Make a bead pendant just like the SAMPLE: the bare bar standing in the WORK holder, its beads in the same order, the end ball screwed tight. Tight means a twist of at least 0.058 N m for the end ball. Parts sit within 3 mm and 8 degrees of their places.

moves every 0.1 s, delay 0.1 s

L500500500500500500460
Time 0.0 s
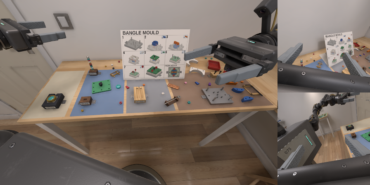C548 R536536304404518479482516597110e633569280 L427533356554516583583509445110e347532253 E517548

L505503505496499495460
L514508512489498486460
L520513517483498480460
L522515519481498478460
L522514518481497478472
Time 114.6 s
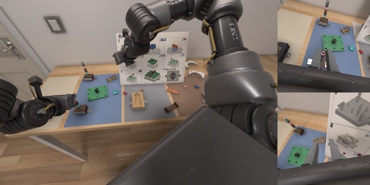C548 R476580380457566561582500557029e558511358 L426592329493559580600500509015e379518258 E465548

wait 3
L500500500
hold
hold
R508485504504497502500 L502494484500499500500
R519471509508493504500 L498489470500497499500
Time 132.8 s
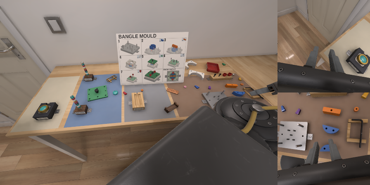C548 R653605345477589540593508535027e644541261 L353598293448567554572500569030e355524212 E465548

R518508570500512495500e499507565
R515509571500512496500
R513513568501511496500
R512517563501510496500
R509518548501507497500
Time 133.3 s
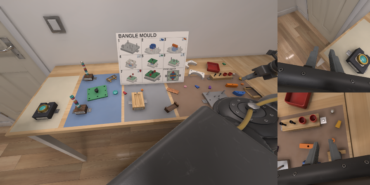C548 R665609377491590543599503515027e643542293 L353597293449567553572500569030e355523212 E465548

R505516533500504498500
R502510517
hold
hold
hold
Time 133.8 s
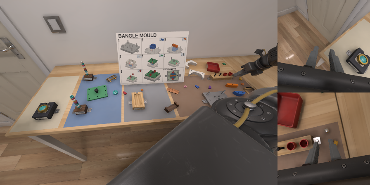C548 R669616392496590543600500509027e638545310 L353597293448567553572500569030e355523212 E465548

hold
hold
hold
R504500509505500501500
R508501518509500501500
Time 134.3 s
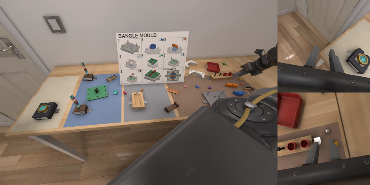C548 R669616392496590543600500509027e638545309 L353597293448567553572500569030e355523212 E465548

R508504523511500501500
R505505521510500501500
R502507515508501501500
R500507509505501500500
R500507504
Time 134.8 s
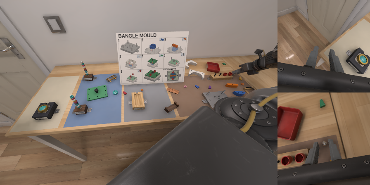C548 R671618401495582557600501509027e637550311 L353597292449567553572500569030e355523212 E465548

R500506502
R500505500
hold
hold
hold
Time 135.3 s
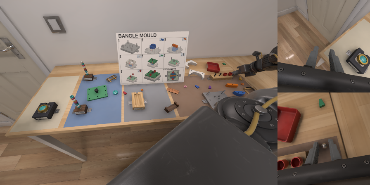C548 R671621402495581558600500508027e638552311 L353597293448567553572500569030e355523212 E465548

R500500500501500500474
hold
hold
hold
hold
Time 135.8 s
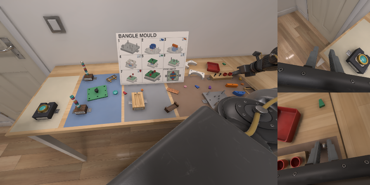C548 R671621402495581559600500508014e638552311 L353597293448567553572500569030e355523212 E465548

hold
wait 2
R499485499499495500500
R496470496499490500500
R485463480500484500500e505481485
R475465462500481500500e514480460
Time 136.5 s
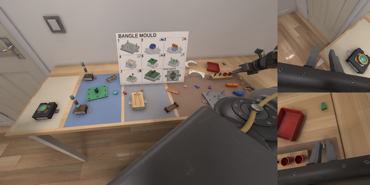C548 R671615402491581558599500514013e637549312 L353597293448567553572500569030e355523212 E465548

R470467450500481501500e518481444
R466470446499482501500e514484443
R458471452500484501500
R450476460499486501500
R441480471499487502500
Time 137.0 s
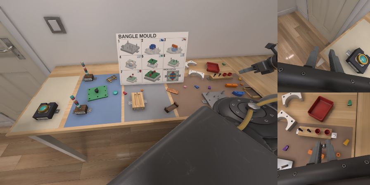C548 R655599380475581553590499543013e644541287 L353598293448567554572500569030e355524212 E465548

R436483482499488502500
R432486491500489501500
R431489498500490501500e501506501
R430491503500491501500e500508513
R431492506500492501500e498507523
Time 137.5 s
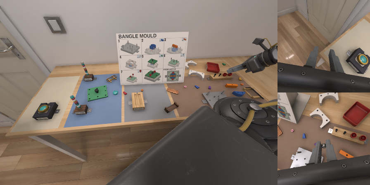C548 R624590371465581547580499560013e645540277 L353598293448567553572500569030e355524212 E465548

R432493509500493501500
R432494511500494501500
R431495512500494501500
R432495511500494500500
R432495508500494500500
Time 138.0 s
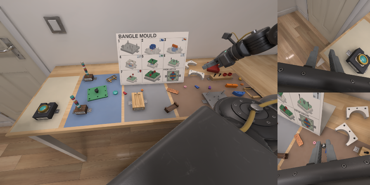C548 R589587376460581542572500569013e643542292 L353598293448567553572500569030e355523212 E465548

R432495505500494500500e483509553
R433495501500495501500
R432494499500495501500
R432495495499494500500
R434496492500494500500
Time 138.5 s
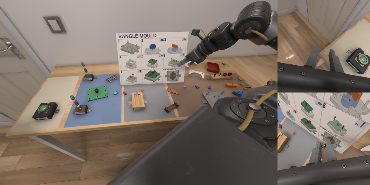C548 R554584379455581538565500576013e633545320 L353598293448567553572500569030e355523212 E465548

R446497491500496500500
R459497491500497500500e469501533 Le500500500
R467497492500498500500e475493524
R468496491500498500500e477488521
R457497486500497500500e467486527
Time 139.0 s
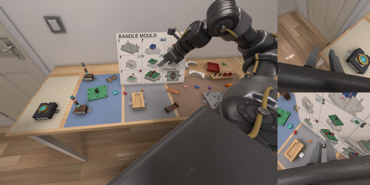C548 R529583375453581535560500580013e616548342 L353598293448567553572500569030e355523212 E465548

R444496481500496500500e453478532
R437496476500496500500e445470532
R437496472500496500500e442459525
R439496469500496500500e440451517
R441495467500496500500e437446509
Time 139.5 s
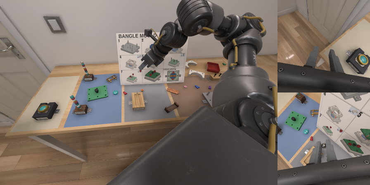C548 R501581365451581532555500583013e592535357 L354598292448567553572500569030e355523212 E465548

R441496466500496501500e433447501
R441496465500496501500e430457498
R442496466500497500500
R442497466499497500500
R442498466500496501500
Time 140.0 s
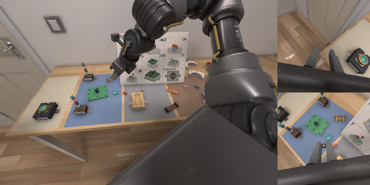C548 R474579350450581529550500587013e557511359 L353598293448567553572500569030e355523212 E465548

R440497466500496501500e431488484
R440498467500497501500e434490480
R440500470500497501500e439496478
R443507477500497501500
R449514486500497501500
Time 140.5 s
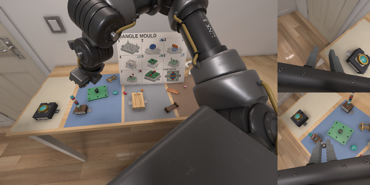C548 R440578332448581526545500589013e522506351 L353598293448567553572500569030e355523212 E465548

R465519494
R483521499
R495514501
hold
hold
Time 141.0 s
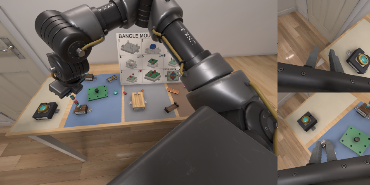C548 R425587328447581525543500590013e507513347 L354598293449567553572500569030e355523212 E465548

R501500500
hold
R500501500
R500503500
R500504500
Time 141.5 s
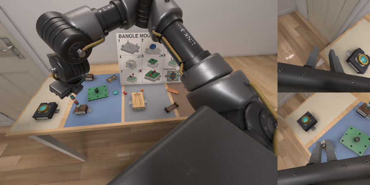C548 R425587328446581525543500590013e507513347 L353598293449567553572500569030e355523212 E465548

R501504501
R501503501
R500503500
hold
R500501500
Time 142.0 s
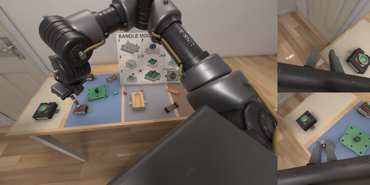C548 R425589328446581525543500590013e506515348 L353598293449567553572500569030e355523212 E465548

R500501500
hold
hold
R500500500
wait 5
R501500500500500500510
hold
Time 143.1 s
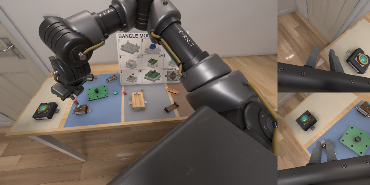C548 R425589328446581525543500590013e506515348 L353598293449567553572500569030e355523212 E465548

hold
hold
R500500500499497495500
R500501500496493487500
R500501499494487481500
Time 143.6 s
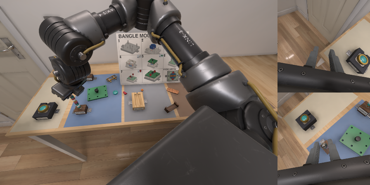C548 R425589328447581525542500591023e506515348 L353598293449567553572500569030e355523212 E465548

R501502499493482479500
R502501498494478478500
R502501499496474478500
R502500499499471478500
R502501499501468478500e463482455
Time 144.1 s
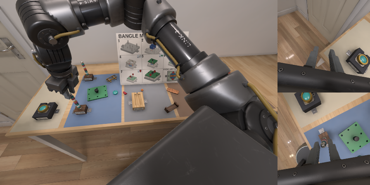C548 R425590328474596505514499599023e499513342 L353598292448567553572500569030e355523212 E465548

R501500499502473483486
R501499500502486491500
R502499500501496497500
hold
hold
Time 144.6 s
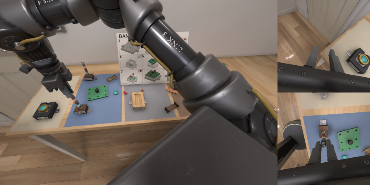C548 R426590328501600501474500597014e488508328 L354598293449567554572500569030e355523212 E465548

hold
R499500499500500500495
hold
hold
hold
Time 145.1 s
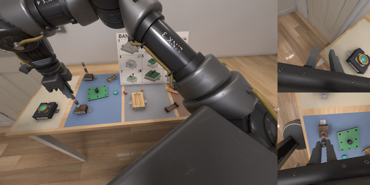C548 R426590327501600500474500597013e488508328 L353598293449567554572500569030e355523212 E465548

hold
R500501500500521500500e500501501
R501501500500543500500e500501502
R501501500500553500500e501500501
R500501501500554501500e501500501
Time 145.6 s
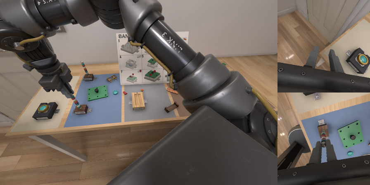C548 R426590327501600500503500600013e487508328 L353598293449567554572500569030e355523212 E465548

R500501501501554500500e500500499
R500501500501555500500e500500500
R500501500500555500500e500501501
R500501500500555500500e500502501
R500501500500554500500e500502501
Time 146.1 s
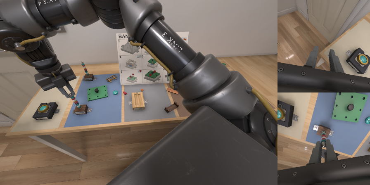C548 R426590328500600500584499555013e488508328 L353598293448567554572500569030e355523212 E465548

R500501500501552500500e500501500
R500501500500540500500
R500501500500526500500e501499500
R500501500500520500500e501496498
R500501500500518500500
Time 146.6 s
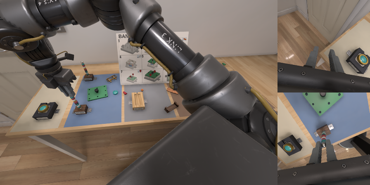C548 R426590328501600500598499481013e487508328 L353598293448567554572500569030e355523212 E465548

R500501500500518500500
R500501501500518500500
R500501501500518500500e501499500
R500501500500517500500
R500501500501517500500e501499499
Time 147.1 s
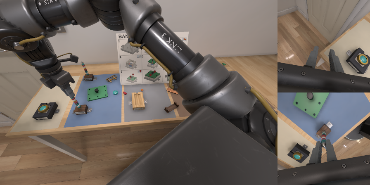C548 R426590328501600500587499450013e487508328 L353598293448567553572500569030e355523212 E465548

R500500500500518500500
R500500500500518500500
R500500500500520500500e501499500
R500500500500532501500e501499501
R500500500501545501500e501498500
